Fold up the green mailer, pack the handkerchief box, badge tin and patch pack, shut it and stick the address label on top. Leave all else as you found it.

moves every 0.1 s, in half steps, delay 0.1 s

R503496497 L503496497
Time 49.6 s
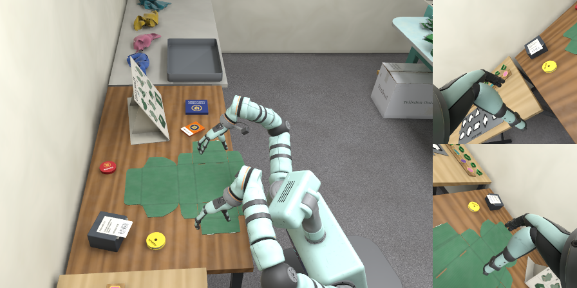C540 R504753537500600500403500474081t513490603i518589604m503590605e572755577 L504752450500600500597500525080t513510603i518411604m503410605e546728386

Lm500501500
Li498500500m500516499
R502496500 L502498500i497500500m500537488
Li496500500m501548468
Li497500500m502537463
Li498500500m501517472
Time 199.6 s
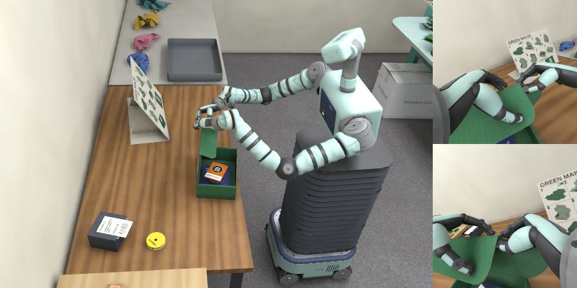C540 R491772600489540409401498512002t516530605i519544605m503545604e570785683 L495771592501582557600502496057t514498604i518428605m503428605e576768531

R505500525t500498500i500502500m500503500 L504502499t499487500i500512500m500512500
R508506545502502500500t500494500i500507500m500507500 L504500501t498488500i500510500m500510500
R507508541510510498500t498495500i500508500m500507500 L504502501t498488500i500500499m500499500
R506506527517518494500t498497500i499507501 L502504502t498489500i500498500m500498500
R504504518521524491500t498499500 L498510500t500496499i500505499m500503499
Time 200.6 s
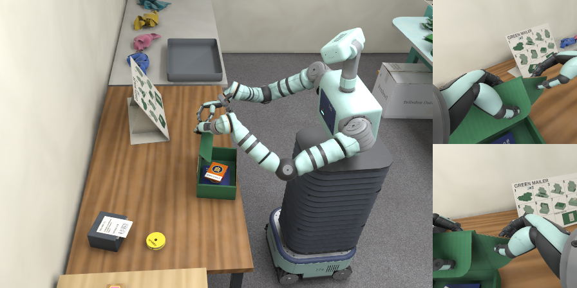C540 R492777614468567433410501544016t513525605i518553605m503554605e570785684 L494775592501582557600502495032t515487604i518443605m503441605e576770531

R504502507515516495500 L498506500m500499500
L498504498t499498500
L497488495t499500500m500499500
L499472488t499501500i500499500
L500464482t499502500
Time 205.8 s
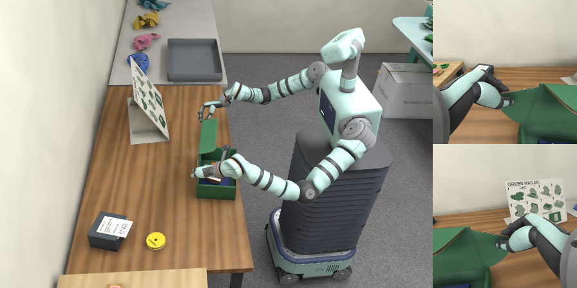C540 R493777615467571438412500547003t513534605i518546606m503552605e569784682 L489777530472571565592500539002t513468605i518455606m503451606e591775507

Rt501510495i499493496m500496498 Lt501489496i500505497m500504498
R504498501500504500500t501513494i499492496m501495498 L505496503502494500500t502485495i499507496m500506498
R514498497500528498500 L515498503502472498500e509520504
R525498495497548495500i499492497 L526498507503454493500m501506497
R538498486493542487500 L539498512505460487500
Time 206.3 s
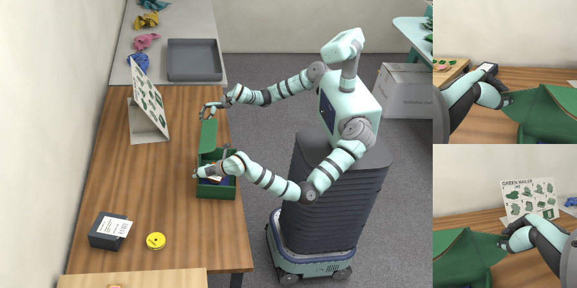C540 R495777614457571444422503563000t512535604i518545605m504551605e570787674 L491777531462571560583497556000t512466604i517456605m503451606e594778507

R544498478490526482500 L545498519508476482500m501507496
R542500468490506480500t504510497m500494498 L543500530508494478500
R536502460493492479500 L539502539505510476500t505490496i500508497m500509496
R529506453496486480500e500496461 L532504546504516479500
R524510452497486484500t505510496m499498499e500496471 L528508547501514485500m500504499
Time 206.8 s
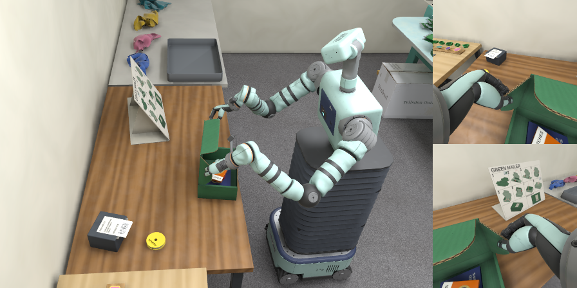C540 R505778606466574442428520567001t513535604i517548606m504548604e572790659 L502778538472574561577480560001t514466604i518453606m504454604e594779506

R529520461497492495500t503512495m499501500 L533518538503508495500
R536532470495498505500t499514494m500499499 L536532527507504505500t498486495m500501500
R537542480492502512500 L538540516509500512500
R536546488493504516500 L537544511509498514500t494485495
R535550492493504516500 L535548509512496516500
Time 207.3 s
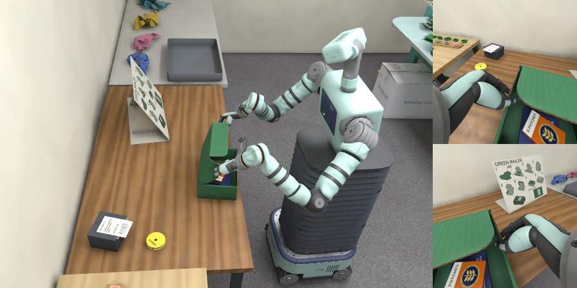C540 R515785602459570441429516568007t516533604i517555607m504549604e580798661 L512785541465570563577484561007t516470605i518447607m504452605e605789505

R532552495491502516500 L532550505510496516500
R530554496491502516500t501515495m500497499 L528552504510498516500
R525552501495504515500e542528532 L523550503507498515500
R515534501496500509500e528520518 L515534501504500507500
hold
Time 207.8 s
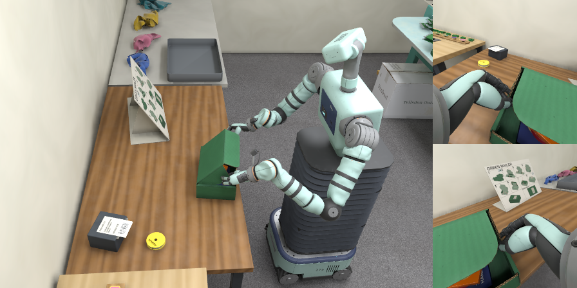C540 R521796601445559441431508572007t517530605i518553607m504547603e589805668 L518795541451559564575492565009t515472606i518448607m504453605e621801508

L500506500502504498500
Lt497481493i499516494m500501500
L500498500500500500500
hold
hold
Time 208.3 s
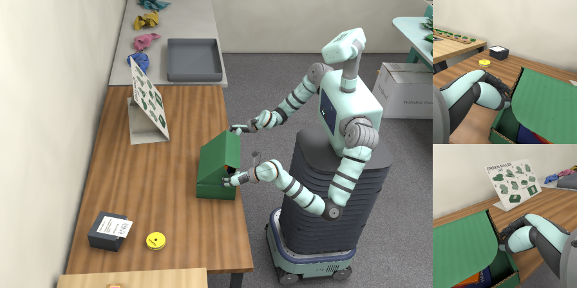C540 R521796601446559440431509572007t517530605i518553607m504547603e590806668 L518795541449559563574492567008t515471605i519448607m504453605e621802509

hold
L502496502500500500500
hold
hold
Ri499485495
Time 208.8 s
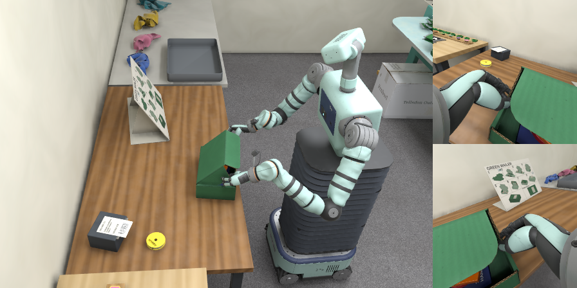C540 R521796601446559440431509572007t518531605i517553607m504547603e590806668 L518795541448559562573492568007t515471605i519448607m504453605e621802510

Lt497484494
Rt497515495i500487496m500501501 L500500500500506498500t498492498i499507498m500501500
Rt497513496i500488497 L500502500502510498500t500501500i500499500m500499500
Rt497511496i500489497m500502501 L502502500502510498500
Rt497510497 Lt500501500i500498500m500498500
Ri500490497 L500502500500504498500t499501500i500498500m500497500
Rt497509497 Lt499502499i500497499m500496500
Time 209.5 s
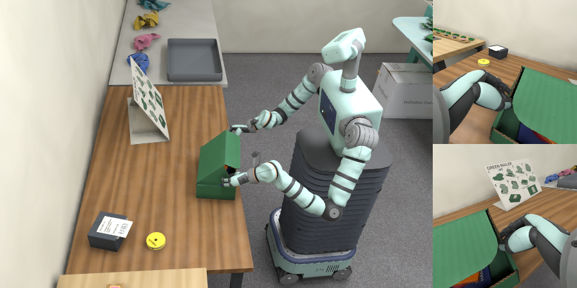C540 R521796601446559440431509572008t517530605i518553607m504549604e590806668 L518796541452559565576491565012t516474606i519446607m504452605e621801508

Lt498507499i500492499m500491500
Lt497510498i499492499m500489500
L502496502t496510498i499495499
Rt497508498 Lt498504499
Lt499499500i500501500
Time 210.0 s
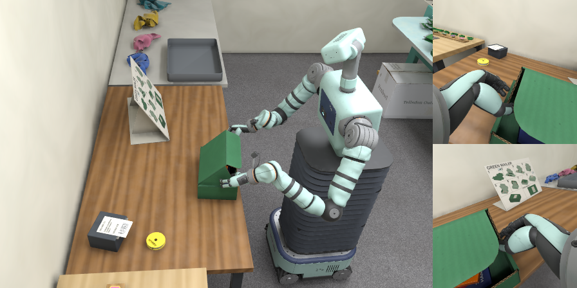C540 R521796601446559440431509571008t517531605i518553607m504549604e590806668 L518796541452559565576491564032t513484604i518438606m504440605e621801508

Li500501500
hold
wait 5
L510496500
L526496497
L538496496
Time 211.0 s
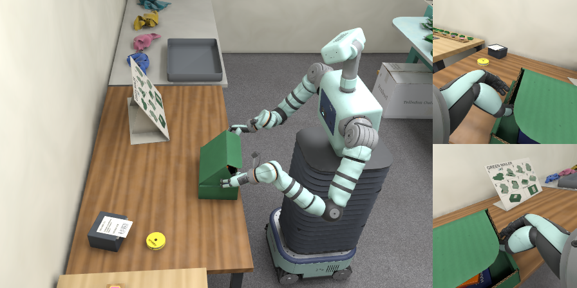C540 R521796601446559440430509571008t517530605i518553607m504549604e590806668 L520796541452559565576491564030t512482604i518439605m504439605e624801507

L540496496t500501500i500499500m500499500
L538488476t500506500i500493500m500494500
L535478443t500511500i500489500m500489500
L532458438495508505500
L528436457487520517500
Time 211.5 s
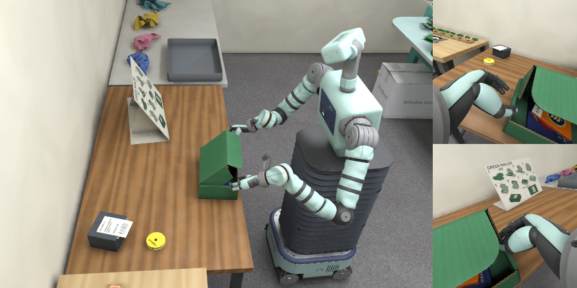C540 R521796601446559440430509571008t517530605i518553607m504549604e590806668 L530793532453559565577492564045t512489604i518432606m504432605e634798498

L522422489481530527500
L519422521476538532500
L510428557473540534500
L497438593473540534500
L488452615475540534500e438508524
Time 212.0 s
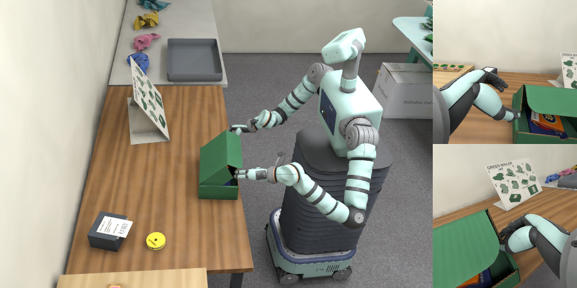C540 R521796601446559440430509571008t517530605i519553607m504549604e590806668 L534772540458562566591529531052t512493604i518429605m504428605e632790492

L484464624477538534500
L480478627481530527500
L476490626488522519500
L472500627490516512500
L470508627492512510500
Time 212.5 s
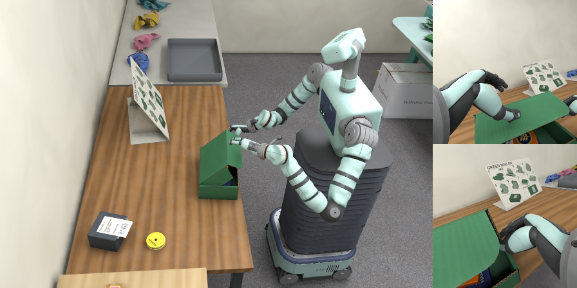C540 R521796601446559440430509571008t517530605i519553607m504549604e590806668 L528768570461564566586551502052t512493604i518428605m504428605e612794505

L477506595495508507500
L491502545499504504500
hold
hold
hold
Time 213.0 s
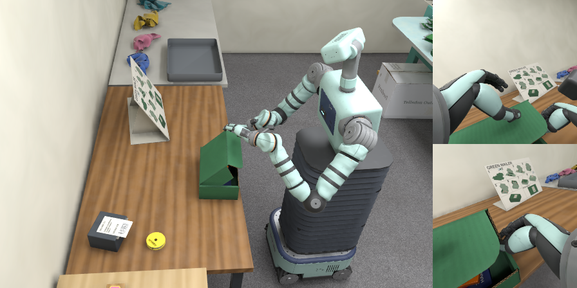C540 R521796601446559440430509571008t517530605i519553607m504549604e590806668 L524769585461564566584555496052t512493604i518428605m504428605e606796514

hold
hold
L502500500
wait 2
L500498502
L500510502500496500500
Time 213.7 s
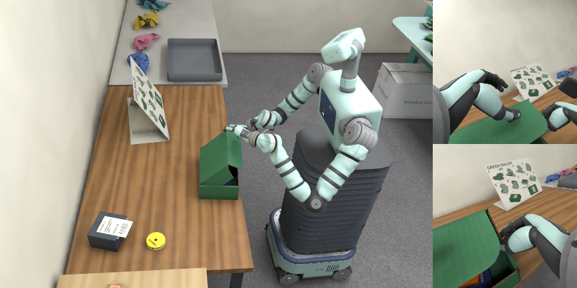C540 R521796601446559440430509571008t517530605i519553607m504549604e590806668 L524770585461564566584555497052t512493604i518428605m504428605e606796514

L501522504500492500500
L499524506500492500500
L499524504500492500500
L501514504
hold
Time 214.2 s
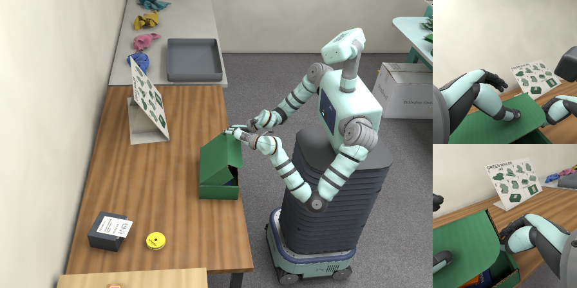C540 R521796601447559440430509571008t517530605i519553607m504549604e590806668 L524776586457564564584555502052t512493604i518428605m504428605e610801518

hold
Rt498506498i499493498
Rt499502499i500498499 L502498500
Rt500499500i500501500
Rt500499500i500501500m500502500
R502498502t500498500i500502500m500503500
Rt500497500i500502500m500504500 Lt500500501
Rt499494500i500506499m500506500
